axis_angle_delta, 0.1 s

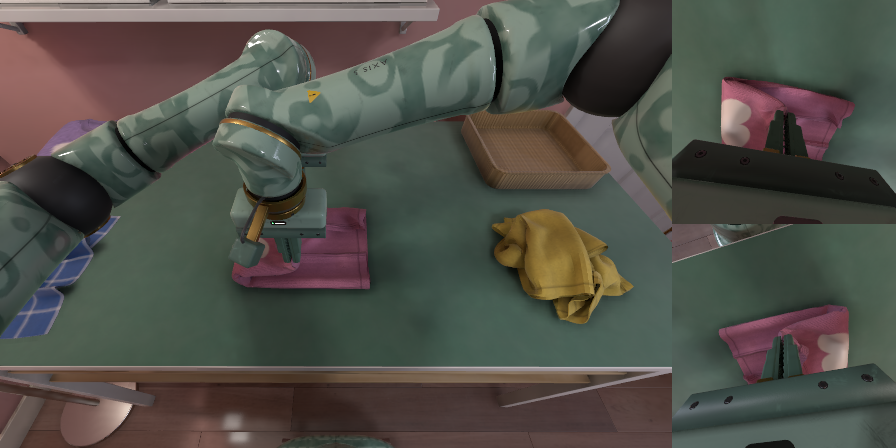R 410 66 92, 0 0 -100, 1 100 0, 3. L 547 68 92, -1 0 -100, 0 -100 0, 4. Base. Head 0 52. Camera 180 -3 456, 62 0 -78, 0 -100 0

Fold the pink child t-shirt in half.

right position: 0.0 0.2 0.0; rotation: -1.00 0.08 0.05 0.2; gripper: 0.6
left position: 0.0 0.2 0.0; rotation: -0.99 -0.08 0.07 0.2; gripper: 0.6
base: 0.0 -1.0 0.0
